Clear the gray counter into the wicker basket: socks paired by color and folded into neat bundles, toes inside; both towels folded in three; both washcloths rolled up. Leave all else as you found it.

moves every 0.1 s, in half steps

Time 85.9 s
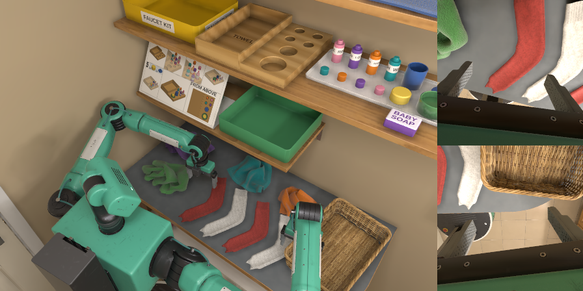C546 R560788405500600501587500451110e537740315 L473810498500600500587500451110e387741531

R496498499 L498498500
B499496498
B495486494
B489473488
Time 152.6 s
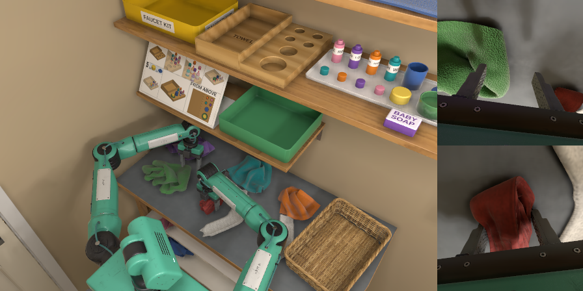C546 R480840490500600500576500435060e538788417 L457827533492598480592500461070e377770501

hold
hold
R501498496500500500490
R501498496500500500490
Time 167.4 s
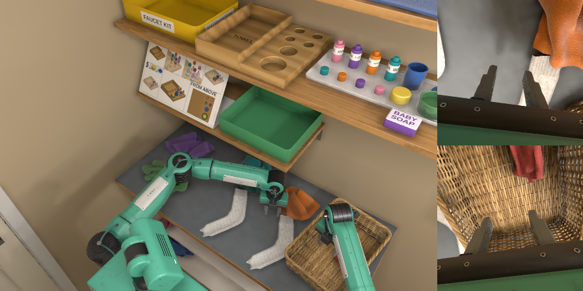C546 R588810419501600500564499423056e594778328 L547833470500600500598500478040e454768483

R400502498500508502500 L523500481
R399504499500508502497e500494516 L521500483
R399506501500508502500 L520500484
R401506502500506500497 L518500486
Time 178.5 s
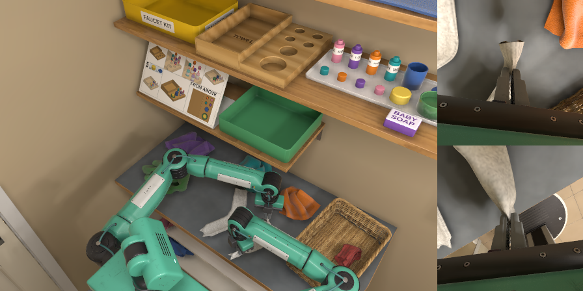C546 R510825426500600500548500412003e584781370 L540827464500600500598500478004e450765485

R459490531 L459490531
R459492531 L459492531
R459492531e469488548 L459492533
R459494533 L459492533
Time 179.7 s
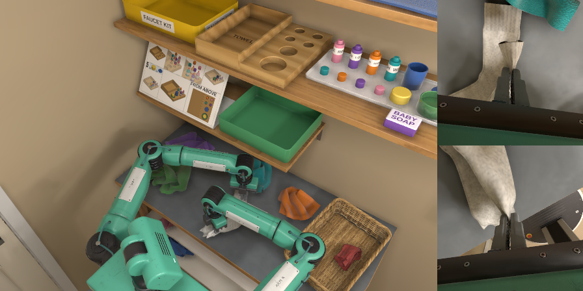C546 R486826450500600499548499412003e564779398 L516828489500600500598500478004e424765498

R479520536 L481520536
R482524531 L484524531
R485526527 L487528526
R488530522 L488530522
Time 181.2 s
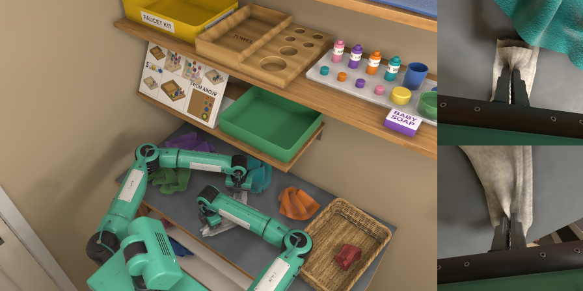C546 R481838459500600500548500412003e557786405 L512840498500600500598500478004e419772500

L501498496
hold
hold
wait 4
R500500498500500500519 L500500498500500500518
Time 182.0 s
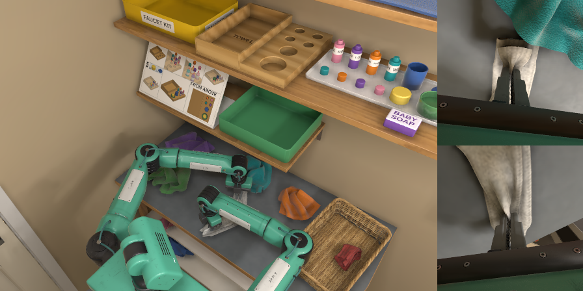C546 R482838459500600500548500412007e557786405 L512840498500600500598500478004e419772500

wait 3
R499498498
hold
L499500498
R500498498
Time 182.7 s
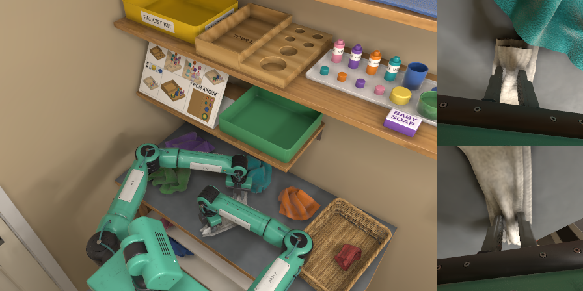C546 R482838459500600500548500412022e557786405 L512841498500600500598500478022e419772500

L500502498
hold
hold
L499500498
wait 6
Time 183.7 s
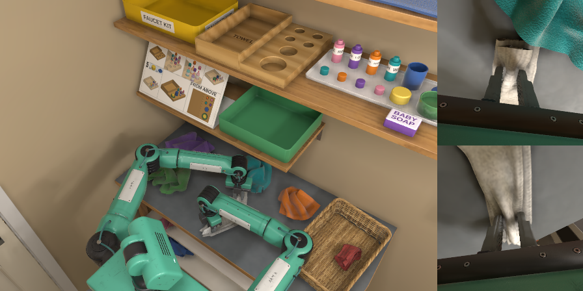C546 R482838459500600500548500412022e557786405 L512841498500600500598500478022e419773500

hold
hold
hold
hold
hold
hold
L500500498
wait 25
R500498498500500500520 L500498498500500500520
hold
hold
L499500496
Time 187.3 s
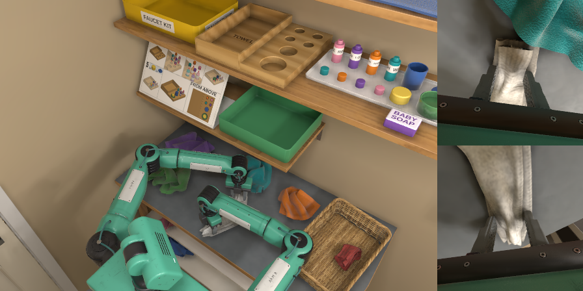C546 R482838459500600499548500412042e557786405 L512841498500600500598500478042e420773500

hold
L500498498
hold
hold
hold
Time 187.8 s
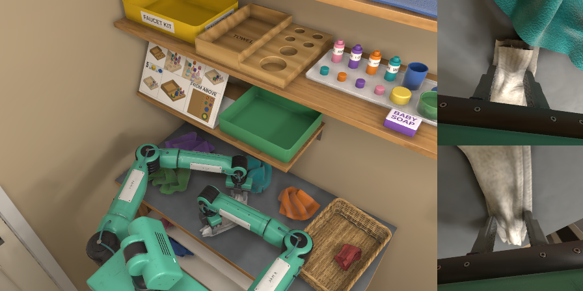C546 R482838459500600500548500412042e557786405 L512841498500600500598500478042e420773500

R500486498503500497505 L499482498500500500505
R500474498506500491513 L497464497498500500509
R497476495511500482500 L491458502494500500500
R491484494512500476508 L484462506491500502505
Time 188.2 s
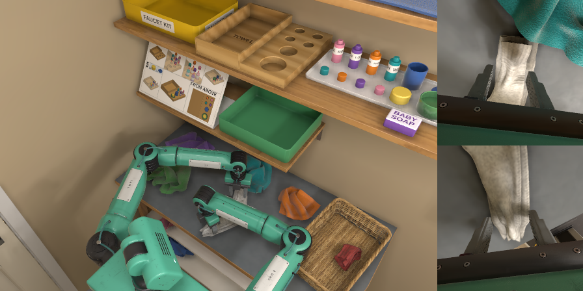C546 R482834459509599505548500412063e556781406 L511835499500600496598500478056e418771500

R489490493515500473500 L478468513489500503500
R488492491516500471507 L473474518489500503505
R490494491515500473500 L468482521489500501500
R491494494515500473503 L466486522489500501504
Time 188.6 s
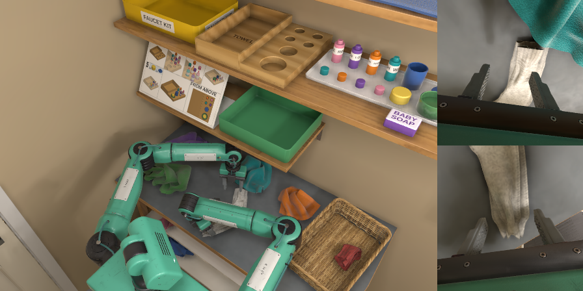C546 R479833458530594516548500412073e548774411 L504830503498599488598499479065e413770501

R497496495515500473500 L465490524489502503500
R499498496515500473500e461460517 L462492528489506503504
R501500496516500471500 L456494534489506503500
R500502498516500471505e446452517 L451494539489506503504
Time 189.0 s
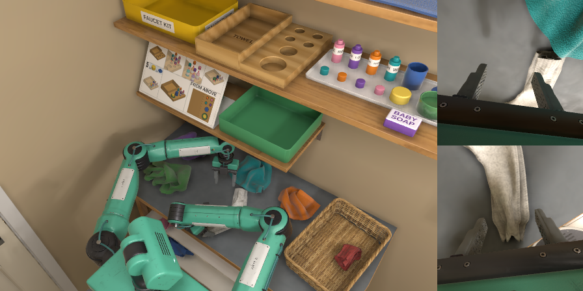C546 R479833457549583527548500412078e539766415 L495829511495598479597500475073e407772502

R502506499515500473500 L448494543489506503500
R504504499515500473500 L446494542489506503500
R504506499512500476500 L451496539491506504500e483502502
R502504499511500482500 L461498532493504502500
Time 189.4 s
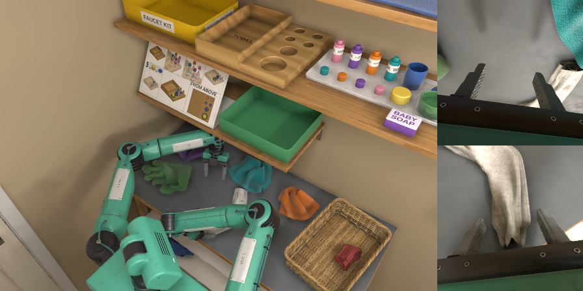C546 R479835458564569534547500412078e528760418 L484828520492596472596500471073e401773503

R500502498506500491500 L480498516
L493498502500500502503
hold
L501498496500500500500
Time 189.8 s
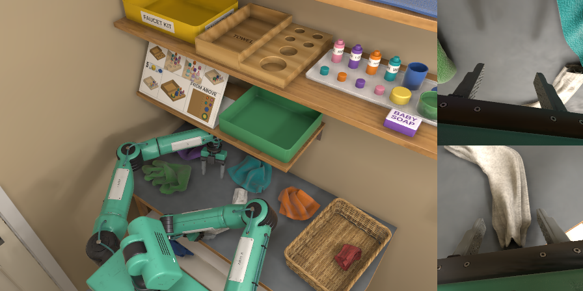C546 R479835458565567536548500412078e526760419 L483828521491595471596500470076e400773503

hold
hold
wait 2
R501500496
R503504497
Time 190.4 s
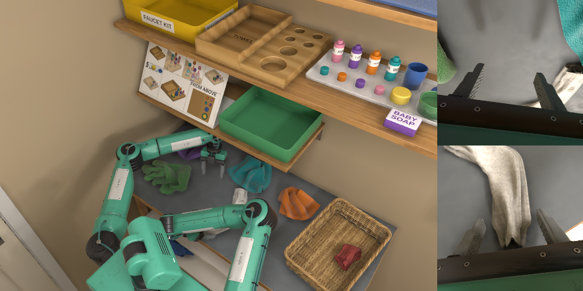C546 R479835458565567536548500412078e526760419 L483828521491595471596500471076e400773503

R502508499
R500510498
R500510498
R500508498
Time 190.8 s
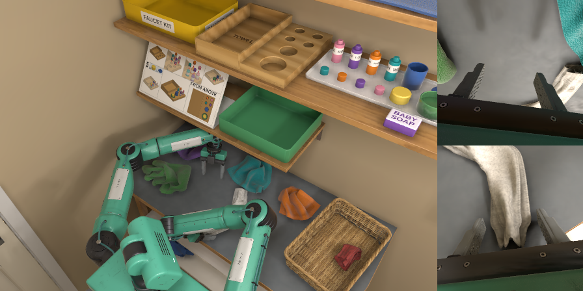C546 R480838458565567536547500412078e525761420 L483828521491595471596500471076e400773503

R502508499
R502508499
R500498498500500500503
R500498498500500500503
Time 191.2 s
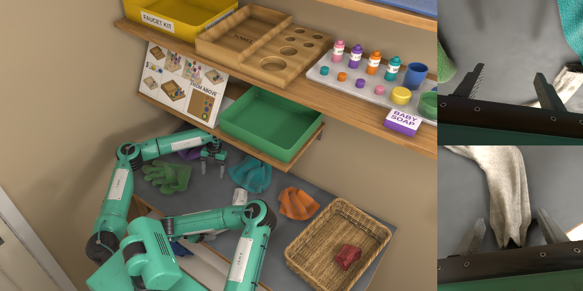C546 R480838458566566536548501412078e525762420 L482828521491595471596500471076e400773503

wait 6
R500500498
hold
hold
hold
R500502498500500500460
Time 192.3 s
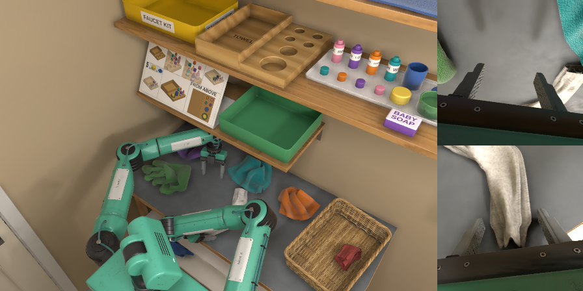C546 R480838458566566536548501412081e525762420 L483828521491595471596500471076e400773503

R500500498500500500460
R500500498498500500460
hold
R501500496500500500500
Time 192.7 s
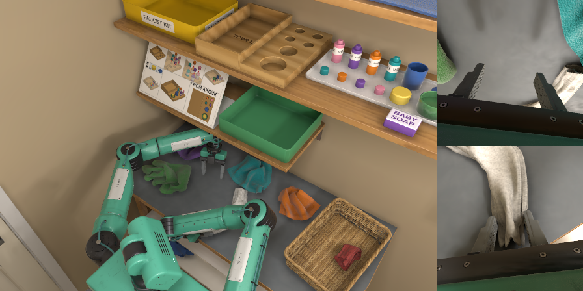C546 R480838458566566536548500412041e525762420 L483828521491595471596500471076e400773503

R501500494500500500497
hold
hold
R501500496500500500490
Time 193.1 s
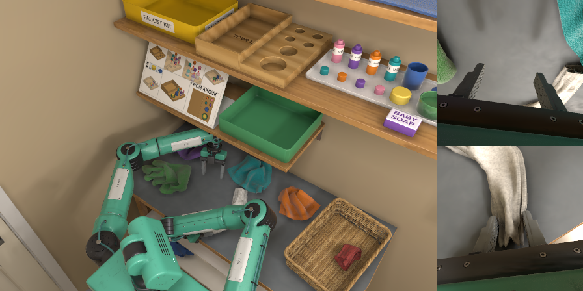C546 R480838458566566536548500412038e525761420 L483828521491595471596500471076e400773503

R501500496500500500490
R503500497498500500490
R500500498498500501490
R500500498500500500490
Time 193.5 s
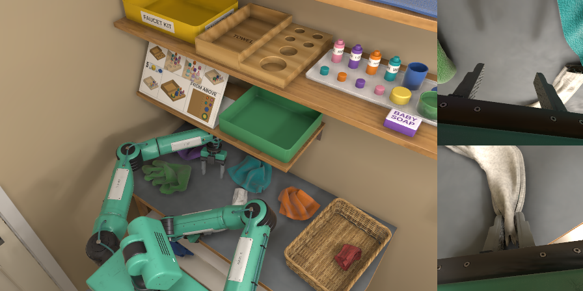C546 R480838458566567536548500412018e525761420 L483828521491595471596500471076e400773503

R501500496500500500491
R503500497500500500495
R503500497500500500495
hold
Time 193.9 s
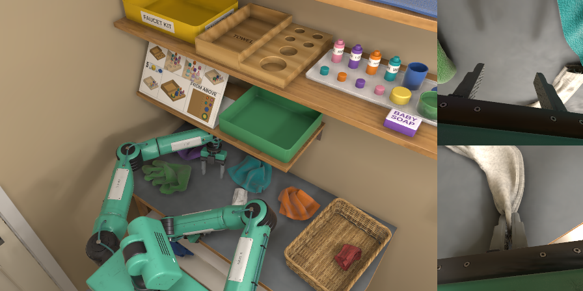C546 R480838458566566536548500412006e525761420 L483828521491595471596500471076e400773503

hold
R500500498
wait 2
R500494498497500505500
R502488499495500511500
R504482499494502515500
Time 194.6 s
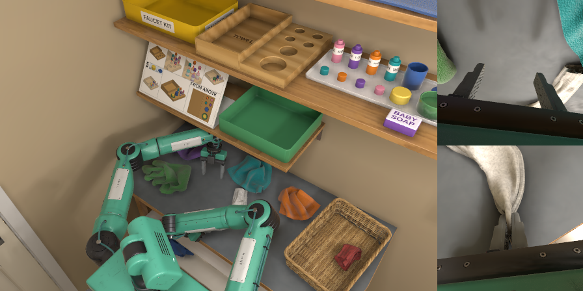C546 R480837458563570535548500412006e528761419 L483828521491595471596500471076e400773503

R504480499492500516500
R504476501489500520500
R504476499486500521500
R506476500488500524500
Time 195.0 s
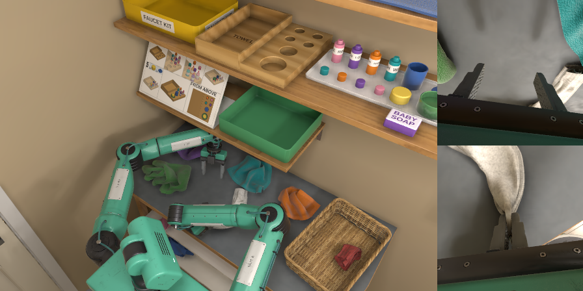C546 R481833458552581528548500412006e536760415 L483828521491595471596500471076e400773503

R508478502487500526500
R509478504487500526500
R511480505485500525500
R510482502485500525500
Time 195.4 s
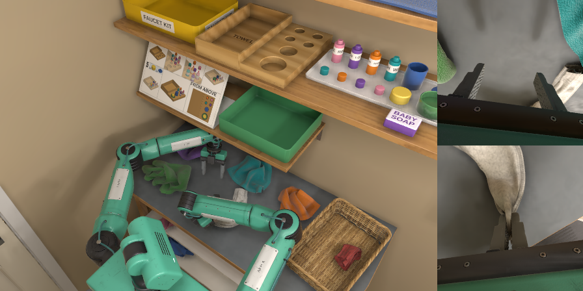C546 R483828460533593518548500412006e546763410 L483828521491595471596500471076e400773503

R512484503487502526500
R512486503487500526500
R512488503487500526500
R513488505487500526500
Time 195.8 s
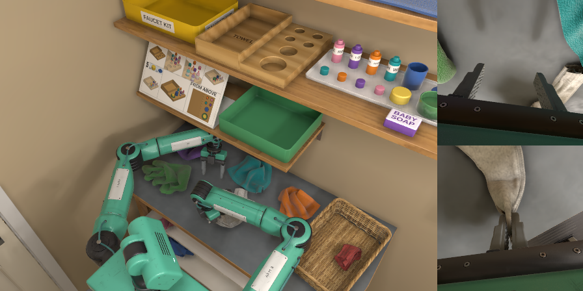C546 R486825461514599508547500412006e554767405 L483828521491595471596500471076e400773503

R515488506485500525500
R515490506485500525500
R515492506487500526500
R513492505487500526500
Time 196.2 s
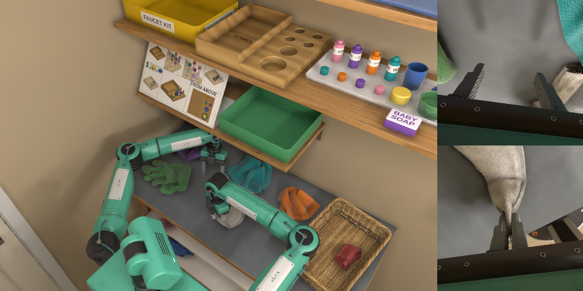C546 R488823463496600498548500412006e560773402 L483828521491595471596500471076e400773503

R514494503485500525500
R514498503485500525500
R515502506487500526500
R515504506487500526500
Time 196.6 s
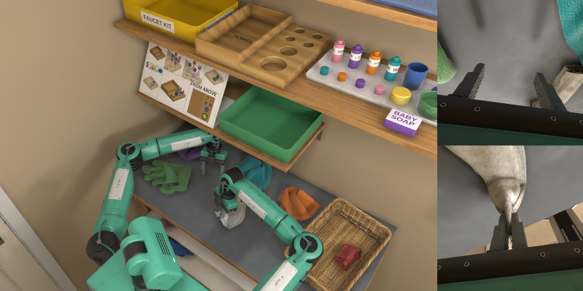C546 R492823465474596486548500412006e563781399 L483828521491595471596500471076e400773503

R514504503487500526500
R514506503485500525500
R513506505485500525500
R513508505487502526500
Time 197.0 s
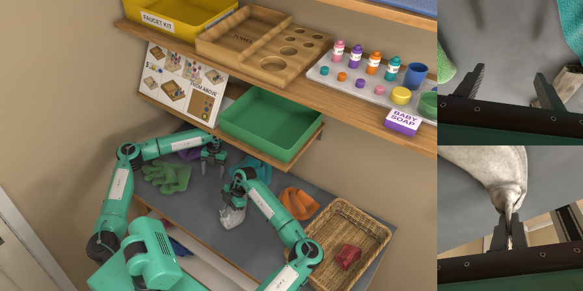C546 R495824466456587476548500412006e564789398 L483828521491595471596500471076e400773503

R512508503487502526500
R512508503485500525500
R510512502485498525500
R508514502488500524500
